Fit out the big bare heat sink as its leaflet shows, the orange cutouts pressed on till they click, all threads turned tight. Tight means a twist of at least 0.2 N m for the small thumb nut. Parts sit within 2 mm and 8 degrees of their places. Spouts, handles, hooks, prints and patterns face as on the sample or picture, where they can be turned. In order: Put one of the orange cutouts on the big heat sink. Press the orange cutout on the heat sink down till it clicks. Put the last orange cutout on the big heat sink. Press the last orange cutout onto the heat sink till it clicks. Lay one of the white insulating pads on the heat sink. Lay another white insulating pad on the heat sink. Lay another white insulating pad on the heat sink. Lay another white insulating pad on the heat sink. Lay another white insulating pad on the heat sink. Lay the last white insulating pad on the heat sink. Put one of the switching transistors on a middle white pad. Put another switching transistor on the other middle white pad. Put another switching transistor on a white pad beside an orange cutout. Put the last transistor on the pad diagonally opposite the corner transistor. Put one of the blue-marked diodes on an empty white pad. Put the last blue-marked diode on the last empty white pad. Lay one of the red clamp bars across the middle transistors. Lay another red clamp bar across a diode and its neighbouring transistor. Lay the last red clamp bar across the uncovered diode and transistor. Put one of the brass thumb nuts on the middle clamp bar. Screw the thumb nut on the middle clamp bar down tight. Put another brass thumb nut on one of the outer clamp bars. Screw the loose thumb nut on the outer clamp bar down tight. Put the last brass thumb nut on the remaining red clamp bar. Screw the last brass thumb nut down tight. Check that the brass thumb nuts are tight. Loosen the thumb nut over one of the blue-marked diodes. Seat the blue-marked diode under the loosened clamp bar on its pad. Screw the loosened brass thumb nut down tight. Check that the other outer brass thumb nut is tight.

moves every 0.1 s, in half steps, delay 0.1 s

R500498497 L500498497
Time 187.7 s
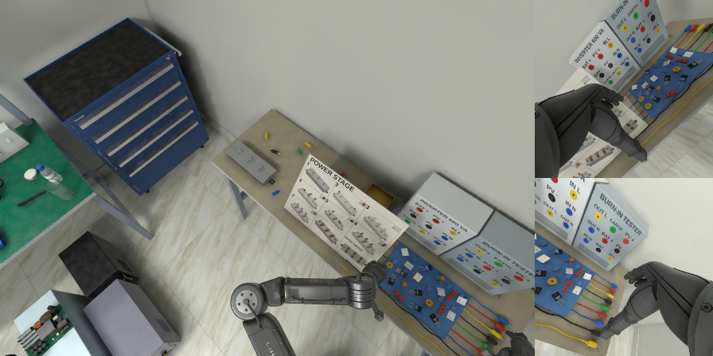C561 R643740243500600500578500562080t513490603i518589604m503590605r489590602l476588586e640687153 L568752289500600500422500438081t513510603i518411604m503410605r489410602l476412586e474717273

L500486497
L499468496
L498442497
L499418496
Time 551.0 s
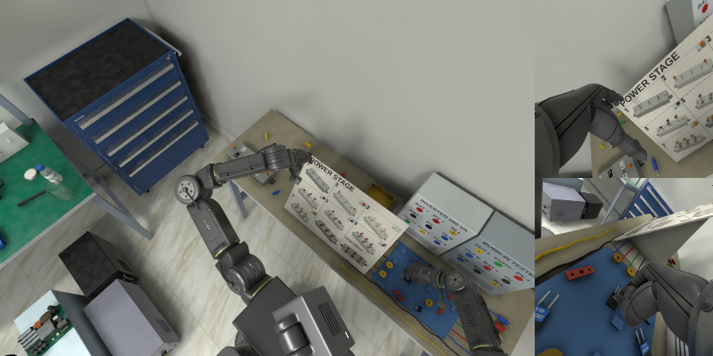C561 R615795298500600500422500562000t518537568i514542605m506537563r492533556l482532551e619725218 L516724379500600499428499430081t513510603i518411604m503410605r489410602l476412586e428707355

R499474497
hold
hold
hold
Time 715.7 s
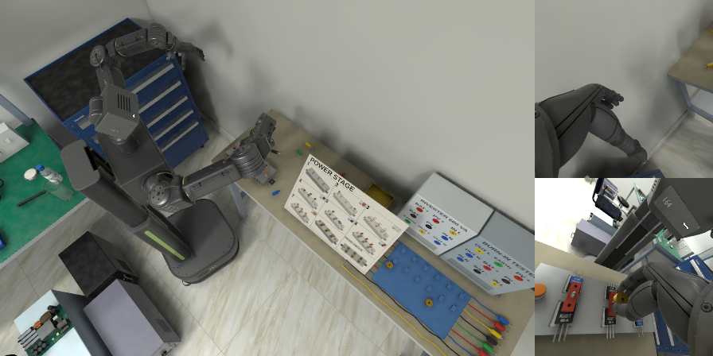C561 R464782432500600500406500466017t512523604i518552605m503553605r490547602l477549592e472705378 L405724522500600499416500445081t513510603i518411604m503410605r489410602l476412586e315707515

hold
R499498496
R499500496
R499502496
R499506498
R499506498
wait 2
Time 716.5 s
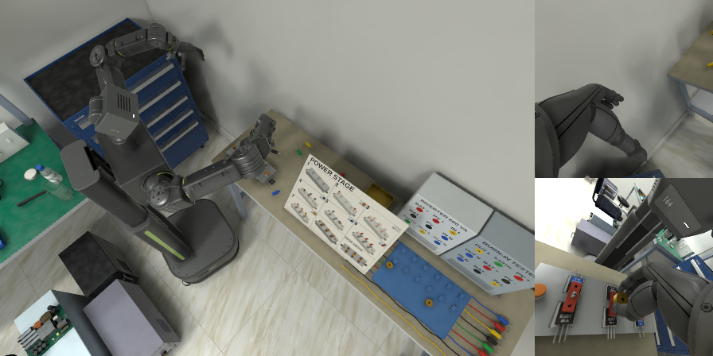C561 R463782431500600500406500466017t512523604i518552605m503553605r490547602l477549592e472705378 L405724522500600499416500445081t513510603i518411604m503410605r489410602l476412586e315707515

hold
R499504498502502500500
R499508496
R499510496
R499508498500508500500
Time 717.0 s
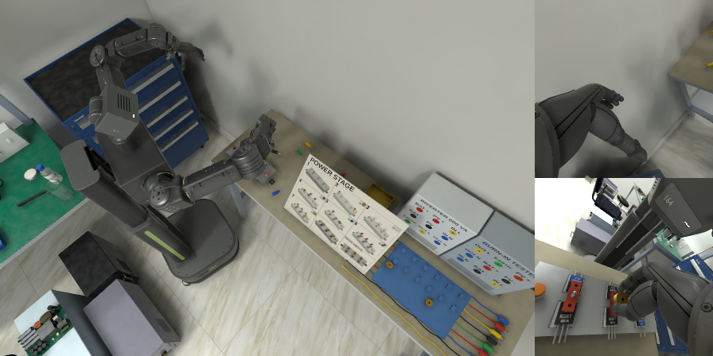C561 R463783431500600500406500467017t512523604i518552605m503553605r490547602l477549592e472706378 L405724522500600499416500445081t513510603i518411604m503410605r489410602l476412586e315707515

R498506500500544500500e512514468
R496502499500586500500e524534419
R497502497500618500500e530554382
R497500497500630500500e522552371
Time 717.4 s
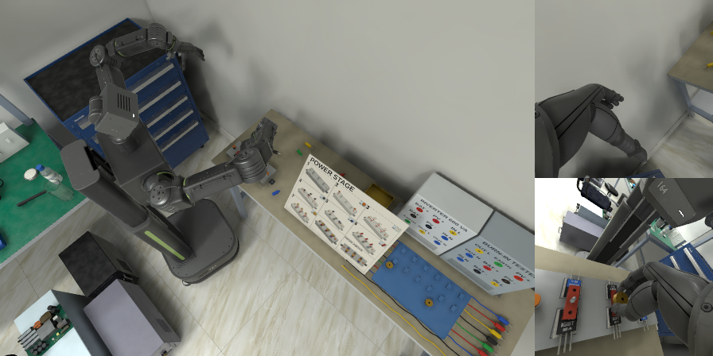C561 R463784432501600500401501487017t513523604i518552605m503553605r490547602l477549592e474708372 L405724522500600499416500445081t513510603i518411604m503410605r489410602l476412586e315707515

R498500500500634500500
R498500500502634500500t503518495m501490496
R498500500502632500500e489470421
R500502500502628500500e484446447
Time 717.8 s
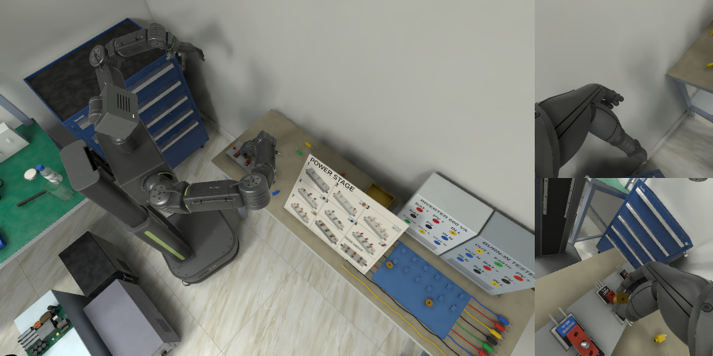C561 R463784432501600499414501551017t512523604i518552605m503554605r490547602l477549592e476713352 L405724522500600499416500445081t513510603i518411604m503410605r489410602l476412586e315707515

R498500501502606500500
R498500500504582501500e479414519
R498500500502562500500e478416538
R497502497500554502500e489460520
